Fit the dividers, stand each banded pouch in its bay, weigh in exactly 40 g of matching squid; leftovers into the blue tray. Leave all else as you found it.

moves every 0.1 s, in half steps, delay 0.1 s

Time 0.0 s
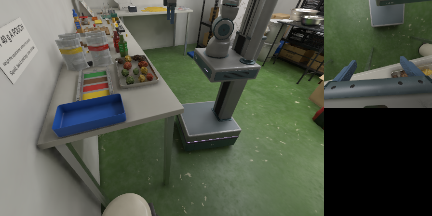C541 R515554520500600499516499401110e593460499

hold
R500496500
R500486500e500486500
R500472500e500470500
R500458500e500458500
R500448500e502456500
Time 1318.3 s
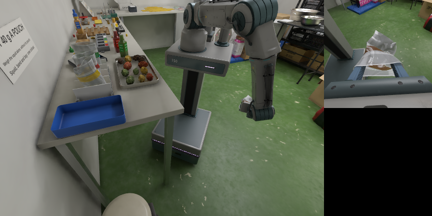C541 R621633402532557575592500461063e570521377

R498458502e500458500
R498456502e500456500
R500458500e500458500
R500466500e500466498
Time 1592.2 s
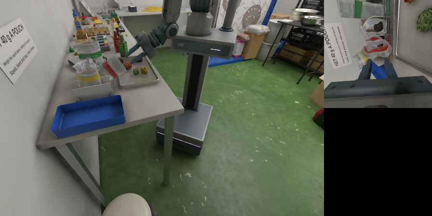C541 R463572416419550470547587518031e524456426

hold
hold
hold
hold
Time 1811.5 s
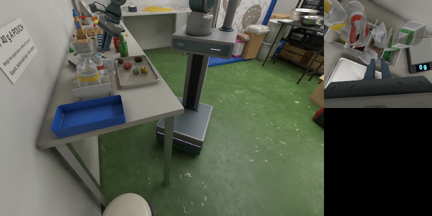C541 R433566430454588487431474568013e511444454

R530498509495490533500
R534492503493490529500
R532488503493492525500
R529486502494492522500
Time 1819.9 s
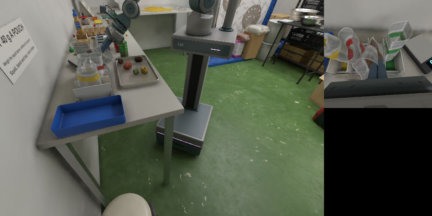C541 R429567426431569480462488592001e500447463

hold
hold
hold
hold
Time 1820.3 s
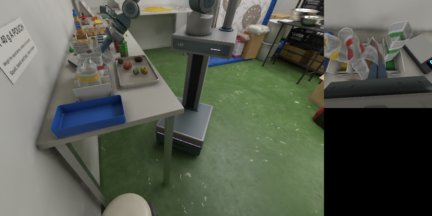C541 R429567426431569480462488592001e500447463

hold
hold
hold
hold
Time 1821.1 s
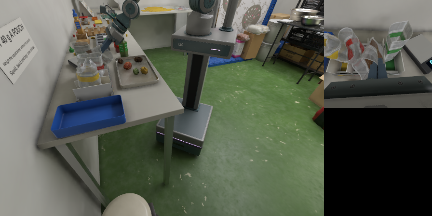C541 R429567426430569480462488592001e500447463

hold
hold
hold
hold
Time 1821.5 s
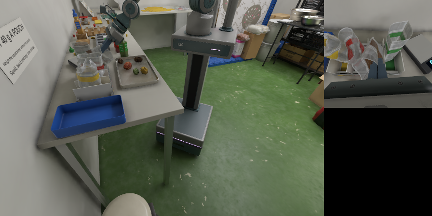C541 R429567426430569480462488592001e500447463

hold
hold
hold
hold
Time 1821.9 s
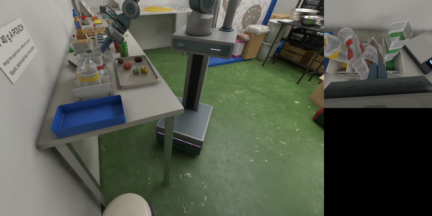C541 R429567426430569480462488592001e500447463

hold
hold
hold
hold
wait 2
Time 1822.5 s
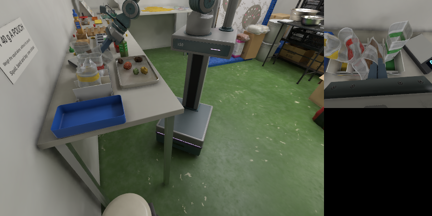C541 R429567426430569480462488592001e500447463

hold
hold
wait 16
R500500500499500498500
R496500500500500496500
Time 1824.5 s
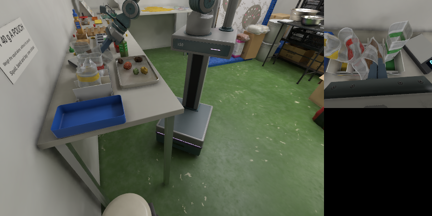C541 R429567426430569480462488592001e500447463

R491500500500498489500e505498496
R488500499501498482500e509496492
R486498497501496478500e511496491
R487494499501496473500e511496491
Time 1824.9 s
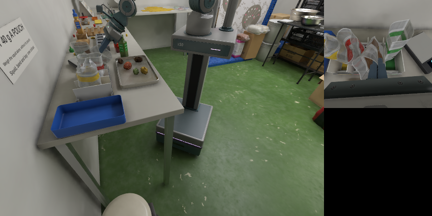C541 R428567426436574480460491591001e501447462

R488488503503496472500
R491482504503496472500
R495480504503496477500
R498480505503498481500
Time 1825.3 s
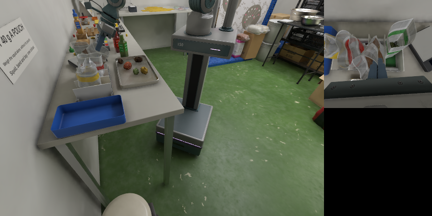C541 R425565426451585479457497590001e504446460

R499486503
R500494500500500496500
hold
R500500500
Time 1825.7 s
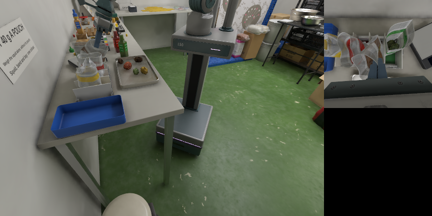C541 R425562427459589480456500590001e505445459

hold
hold
hold
R493498499507498486500
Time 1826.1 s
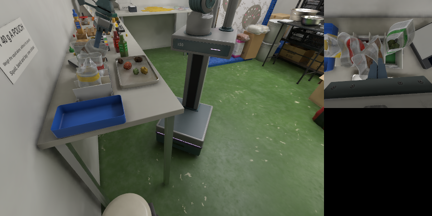C541 R425562427459589480456500590001e505445459

R486496497514498472500e498528444
R482494493520498465500e488538438
R483494492520498465500e475544452
R481492497520498465500e462550464
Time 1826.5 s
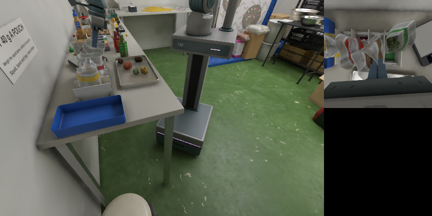C541 R422561426474596486455500589001e504450451

R481494497520498465500
R482496495519498463500
R483496496516498467500
R488498499510498478500
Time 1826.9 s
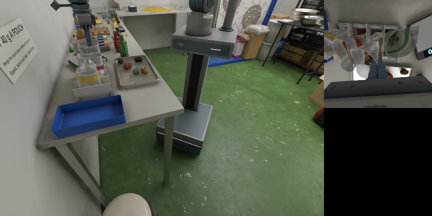C541 R418560425498600500453500588001e495461444

hold
hold
hold
hold
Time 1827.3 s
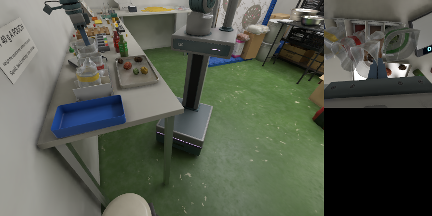C541 R417560424508600504452500588001e490468443

hold
hold
hold
hold
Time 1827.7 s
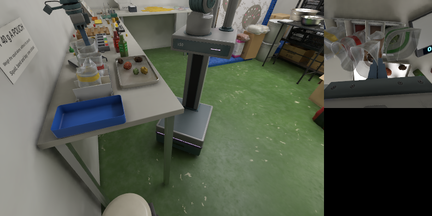C541 R417560424508600504452500588001e490467443

hold
hold
hold
hold
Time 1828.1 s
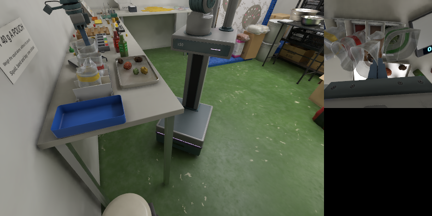C541 R417560424508600504452500588001e491467443

hold
hold
hold
hold
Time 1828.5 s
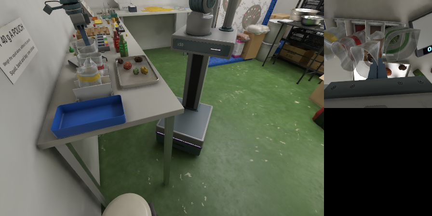C541 R417560424508600504452500588001e491467443

hold
hold
hold
hold
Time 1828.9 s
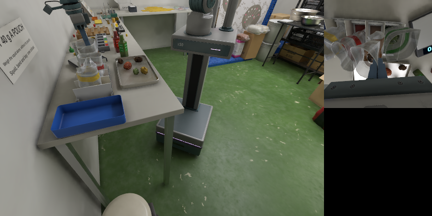C541 R417560424508600504452500588001e491467443

hold
hold
hold
hold
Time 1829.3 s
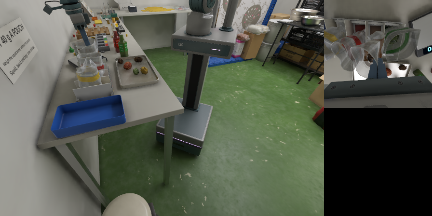C541 R417560424508600504452500588001e491467443

hold
hold
hold
hold
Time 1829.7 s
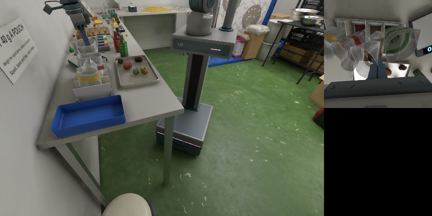C541 R417560424508600504452500588001e491467443

hold
hold
hold
hold
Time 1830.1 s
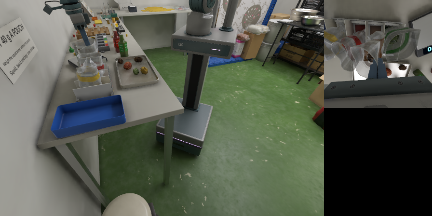C541 R417560424508600504452500588001e491467443

hold
hold
hold
hold
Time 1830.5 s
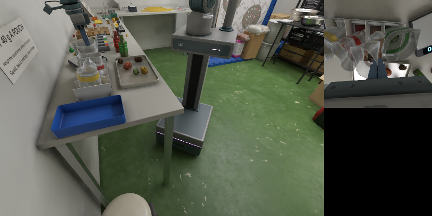C541 R417560424508600504452500588001e491467443

hold
hold
hold
hold
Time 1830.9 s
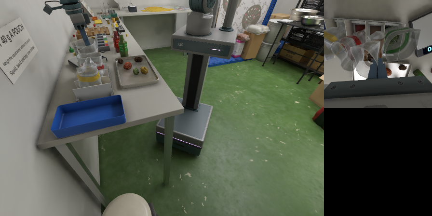C541 R417560424508600504452500588001e491467443

hold
hold
hold
hold
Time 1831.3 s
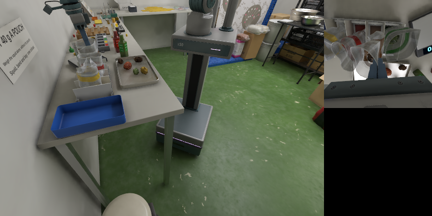C541 R417560424508600504452500588001e491467443

hold
hold
hold
hold
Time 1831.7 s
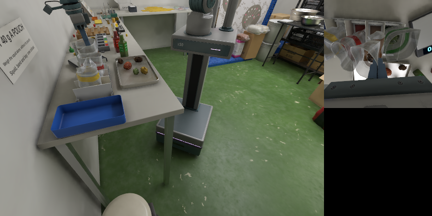C541 R417560424508600504452500588001e491467443

hold
hold
hold
hold
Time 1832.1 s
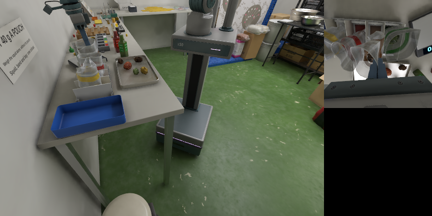C541 R417560424508600504452500588001e491467443

hold
hold
hold
hold
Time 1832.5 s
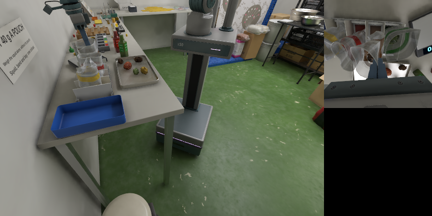C541 R417560424508600504452500588001e491467443

hold
hold
hold
hold
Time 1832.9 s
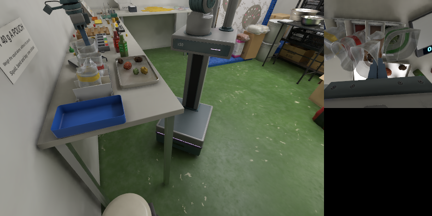C541 R417560424508600504452500588001e491467443

hold
hold
hold
hold
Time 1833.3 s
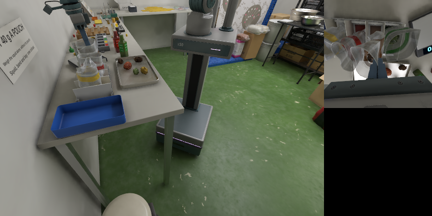C541 R417560424508600504452500588001e491467443

hold
hold
hold
hold
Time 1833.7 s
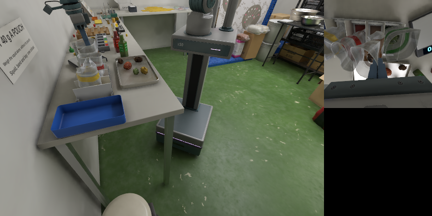C541 R417560424508600504452500588001e491467443

hold
hold
hold
hold
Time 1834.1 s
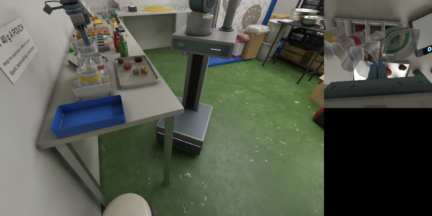C541 R417560424508600504452500588001e491467443

hold
hold
hold
hold
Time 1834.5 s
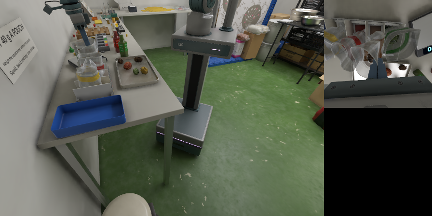C541 R417560424508600504452500588001e491467443

hold
hold
hold
hold
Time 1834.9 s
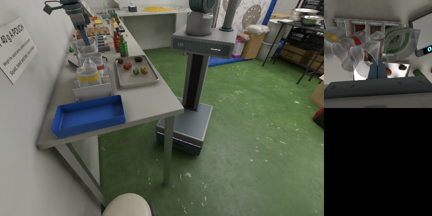C541 R417560424508600504452500588001e491467443

hold
hold
hold
hold
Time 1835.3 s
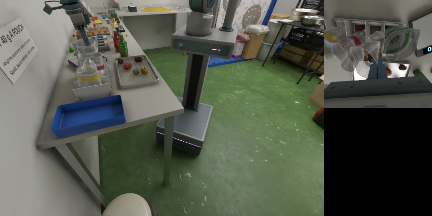C541 R417560424508600504452500588001e491467443

hold
hold
hold
hold
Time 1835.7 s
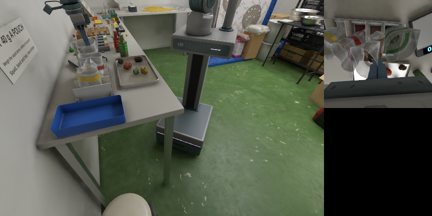C541 R417560424508600504452500588001e491467443

hold
hold
hold
hold
